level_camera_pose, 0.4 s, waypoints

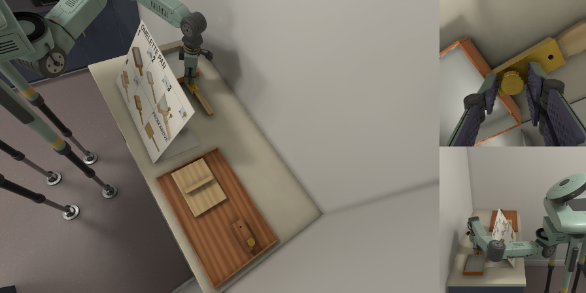R -3 769 709, -1 100 0, 1 0 -100, 32. Base. Camera 824, 15 89 44, 99 -17 0
R499692427499600500501500400032 B500500500

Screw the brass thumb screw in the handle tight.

R499692427500600499580500440032
